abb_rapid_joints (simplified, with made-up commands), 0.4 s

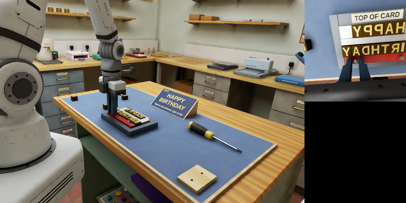R joints 9 19 137 2 24 19, 412 -56 54, 1 1 -100, -50 -87 -1, 14. Torso joints 542. Base. Camera -251 -420 360, 90 28 -33, 32 -95 5
MoveAbsJ [9.4,19.0,136.5,1.6,23.9,19.1], v10, fine, tool0;
g_MoveTo 14.1;
Set_torso [542.2];
Set_base [0.0,0.0,0.0];

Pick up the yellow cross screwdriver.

MoveAbsJ [15.9,19.2,129.8,1.3,35.8,2.4], v150, fine, tool0;
g_MoveTo 23.1;
